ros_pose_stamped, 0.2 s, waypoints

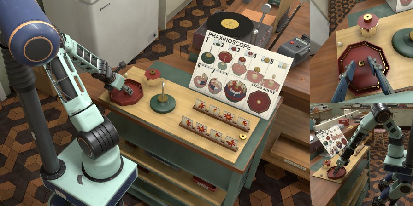R 500 242 843, 56 -1 -83, -2 -100 1, 46. Base. Camera -506 -549 1996, 61 38 -70, 53 -85 0
pose: {position: {x: 0.4997, y: 0.2424, z: 0.8429}, orientation: {x: 0.957, y: -0.007, z: 0.291, w: 0.005}}
gripper: {position: 0.0464}
base: {forward: 0.0000, left: 0.0000, turn_left: 0.000}

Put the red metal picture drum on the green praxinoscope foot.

pose: {position: {x: 0.4995, y: 0.2425, z: 0.8431}, orientation: {x: 0.957, y: -0.009, z: 0.290, w: 0.000}}
gripper: {position: 0.0000}
base: {forward: 0.0001, left: -0.0004, turn_left: 0.000}
